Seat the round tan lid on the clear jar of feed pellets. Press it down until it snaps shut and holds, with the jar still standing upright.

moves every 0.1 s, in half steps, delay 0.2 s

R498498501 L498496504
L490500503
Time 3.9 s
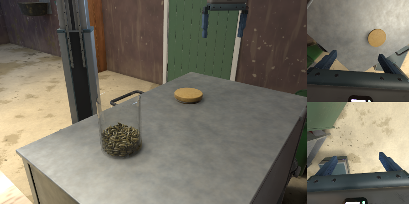C525 R309539357500600500401500489110e317500445 L558534455500600500401500489110e568448540

L478508502
L460526499
L440544494
L427564491
L418580489
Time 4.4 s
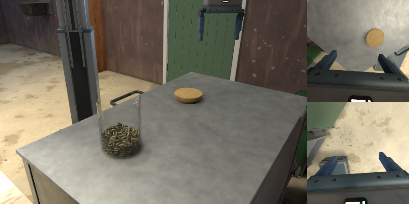C525 R309539356500600500401500489110e317500445 L554537455500600500401500489110e566457542

L418594489
L423602488
L434604491499500498500
L446600493
L463586497
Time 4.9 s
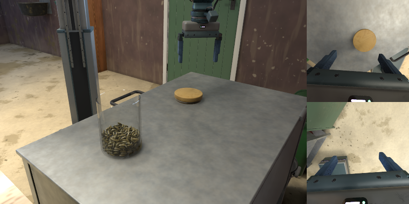C525 R309539356500600500401500489110e317500445 L538557452500600500401500489110e546496543

L476566498
L487542501
L494520501
hold
hold
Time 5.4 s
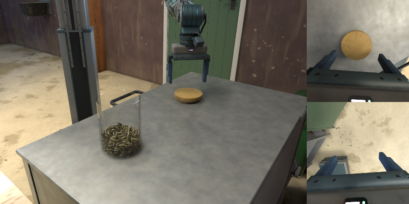C525 R309539356500600500401500489110e317500445 L531573451500600500401500490110e529513542

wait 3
L499496503
hold
L499496503
L499496503
hold
hold
L506508494
L512522488
R499498503 L512538488
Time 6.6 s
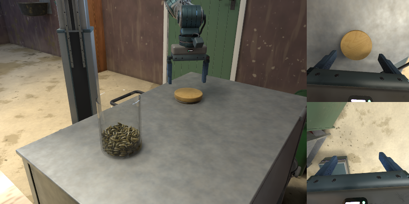C525 R309539356500600500401500489110e317500445 L531573452500600500401500489110e529513542

L508548493
L502546496
L500538500
L498522501
hold
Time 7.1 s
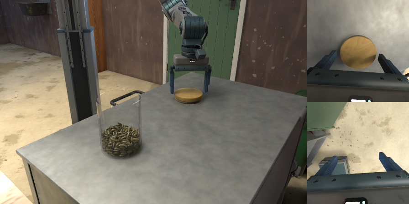C525 R309539356500600500401500489110e317500445 L533582449500600500401500489110e524516539

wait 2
L501498502500500500460
L499498503500500500460
L499498503500500500460
hold
L501498502500500500490
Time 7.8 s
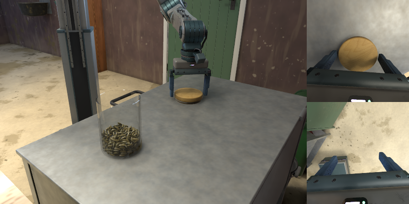C525 R309539357500600500401500489110e317500445 L533584449500600500401500490109e523517539

L501498502500500500490
L500494500500500500490
L499482498
L495464491497500499500
L486440481495500499500
L478420467493500497500
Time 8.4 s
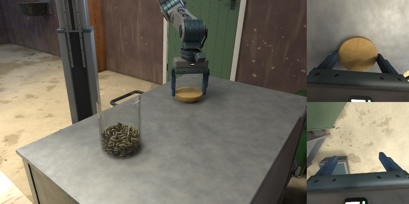C525 R309539356500600500401500489110e317500445 L532583449500600500401500490099e523517539

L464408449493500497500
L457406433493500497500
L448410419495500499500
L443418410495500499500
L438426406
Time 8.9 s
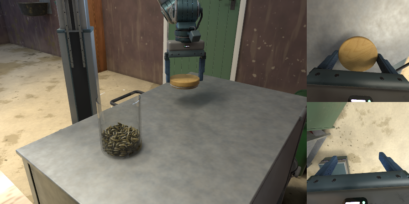C525 R309539357500600500401500489110e317500445 L526566439502600495401501489099e523517534

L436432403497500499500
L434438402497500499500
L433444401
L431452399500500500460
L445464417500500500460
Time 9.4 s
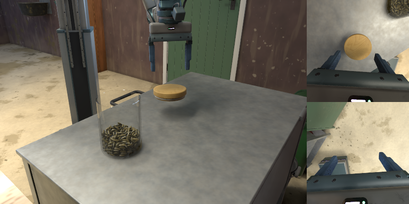C525 R309539356500600500401500489110e317500445 L512551418502600493401502489089e509524511

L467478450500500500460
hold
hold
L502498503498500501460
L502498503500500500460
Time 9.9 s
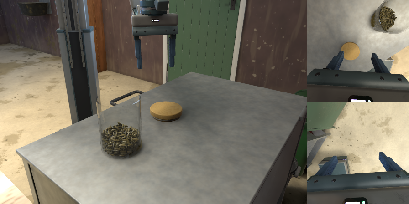C525 R308539356500600500401500489110e317500445 L503545405503600493401502489062e495524493

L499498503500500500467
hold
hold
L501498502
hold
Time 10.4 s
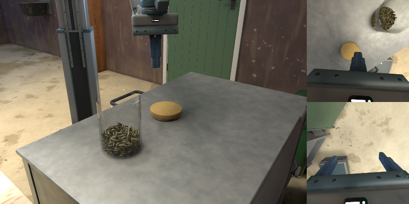C525 R308539356500600500401500489110e317500445 L503545405503600493401502489000e495524493

hold
L505506511500500500540
L511516522503500501540
L516532535503500501540
L524548544504500502540
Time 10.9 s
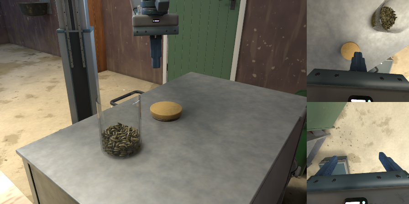C525 R308539356500600500401500489110e317500445 L504546406502600493401502489000e495524493

L526568550505500501540
L527582552507500503540
L523586545507500503540
L518580534507500503532
L512564523
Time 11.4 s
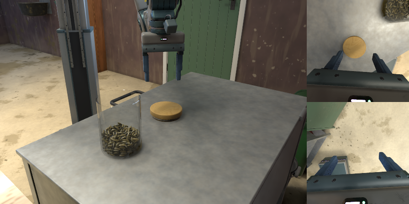C525 R309539357500600500401500489110e317500445 L509559415501600497401501489089e499526503

L507546515
L503526510
L500510504500500500500
hold
hold
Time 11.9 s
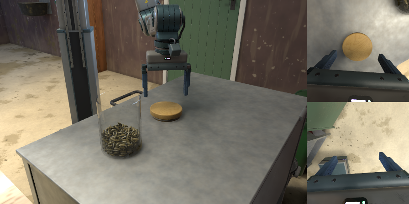C525 R308539356500600500401500489110e317500445 L511571419500600500401500489110e500527509

L501496502
L501500502
L503512501
L503528498
L503546498
L502554499
L501550502
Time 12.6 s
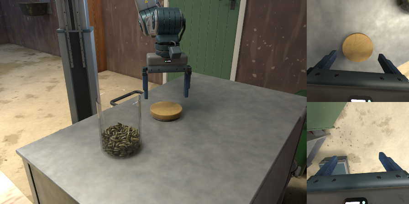C525 R308539357500600500401500489110e317500445 L511574419500600500401500489110e500527508

L499540503
L501524502
hold
hold
hold
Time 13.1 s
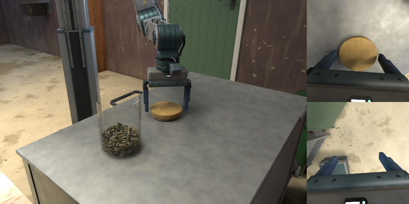C525 R308539356500600500401500489110e317500445 L511584418500600500401500489110e497528508

L498496501500500500460
L499496503500500500460
L499496503500500500460
L501498502500500500460
L501498502500500500490
L501498502500500500490
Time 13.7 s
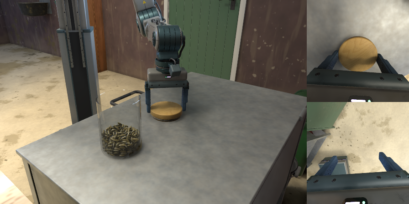C525 R308539357500600500401500489110e317500445 L511584418500600500401500490098e497528508

L501496502500500500490
L500484500
L498466497497500499500
L495438491495500499500
L491416485492500498500
L484398474492500498500
L476388465492500498500
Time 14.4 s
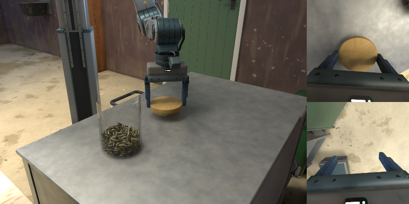C525 R309539356500600500401500489110e317500445 L511577417501600498401500489098e498528508

L469388453493500500500
L463392443495500499500
L458400434
L453408426
L446422418501500502500
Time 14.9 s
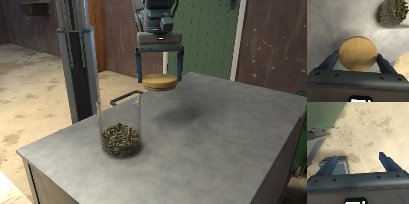C525 R308539357500600500401500489110e317500445 L505554408502600493401501489098e496526500

L442434412503500501500
L436450406505500501500
L435466404505500501500
L437486407507500503500
L445504417507500503500
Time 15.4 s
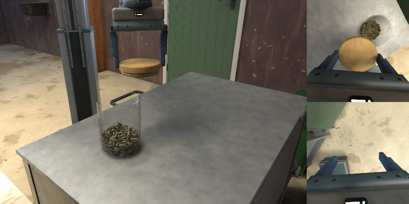C525 R308539356500600500401500489110e317500445 L492540389501600495401501489098e484520478

L457514437505500501500
L471516457
L484510477
L495504491500500500500
hold
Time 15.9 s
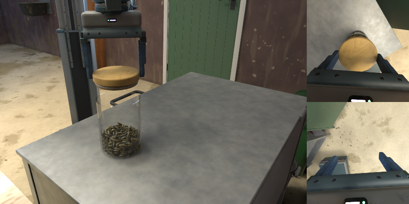C525 R308539356500600500401500489110e317500446 L481542374500600500401500489098e473510462

hold
hold
hold
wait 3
L506510510
L510524517
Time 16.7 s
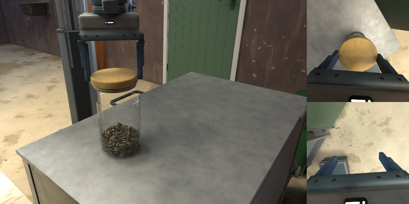C525 R308539356500600500401500489110e317500446 L481542373500600500401500489098e473509461

L510540517
L506546510
L503544505
L499536503
L501520502
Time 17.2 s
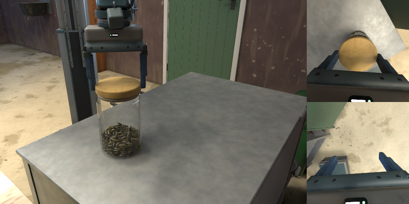C525 R308539357500600500401500489110e317500446 L482549375500600500401500489098e474512464

hold
hold
hold
hold
hold
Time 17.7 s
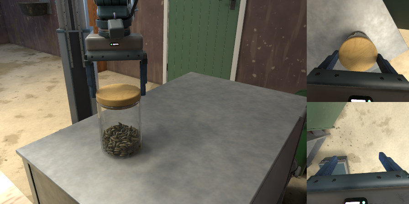C525 R308539357500600500401500489110e317500446 L482553375500600500401500489098e474512464

L501508502
L501512502
L501516502
L501520502
L502522503
L502522503
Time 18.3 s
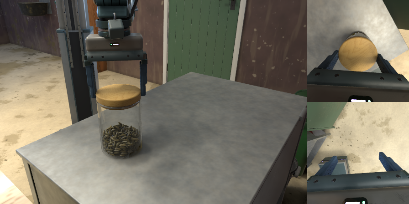C525 R308539357500600500401500489110e317500445 L482553375500600499401500489098e474512464

hold
hold
L502508503
L502500503
L502494503
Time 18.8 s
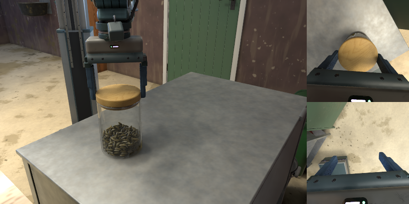C525 R308539357500600500401500489110e317500445 L482554375500600499401500490098e474512464

L502488503
L502484503
L502480503
hold
hold
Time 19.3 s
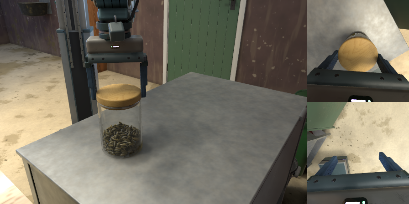C525 R309539356500600500401500489110e317500445 L483553375500600500401500489097e474513465

hold
hold
L499500503
L499506503
L499508503
L501504502
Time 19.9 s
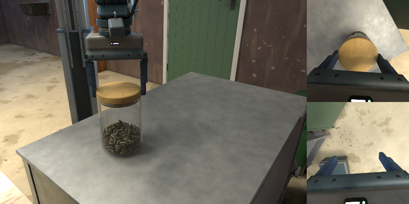C525 R308539356500600500401500489110e317500446 L483552375500600500401500489097e474512464

L501500502
hold
hold
L501500502
hold
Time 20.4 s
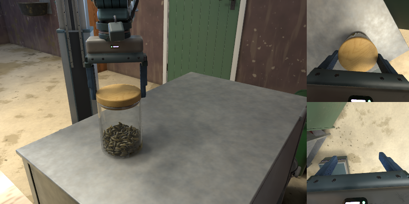C525 R308539357500600500401500489110e317500446 L482554375500600500401500489097e474512465

L501500502500500500513
hold
hold
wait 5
L500494504
L500478504
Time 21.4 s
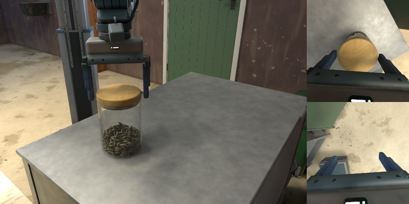C525 R308539356500600500401500489110e317500445 L482554375500600500401500489110e474512465

L500456504
L501426502
L501404502
L501404502
L501418502
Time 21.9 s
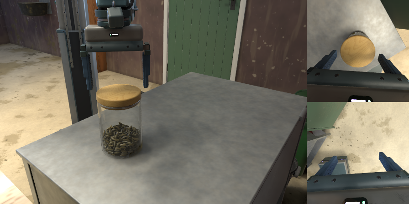C525 R308539356500600500401500489110e317500446 L482546375500600500401500489110e474512464

L501448502
hold
hold
hold
hold
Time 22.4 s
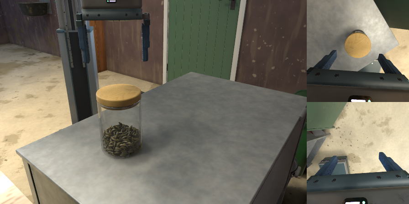C525 R308539356500600500401500489110e317500446 L482533375500600500401500489110e474509460

hold
hold
hold
hold
hold
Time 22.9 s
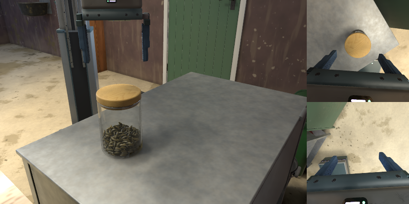C525 R308539356500600500401500489110e317500446 L482533375500600500401500489110e474509460

hold
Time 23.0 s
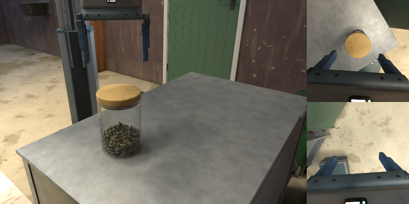C525 R308539356500600500401500489110e317500446 L482533375500600500401500489110e474509460

hold
hold
hold
hold
hold
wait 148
done
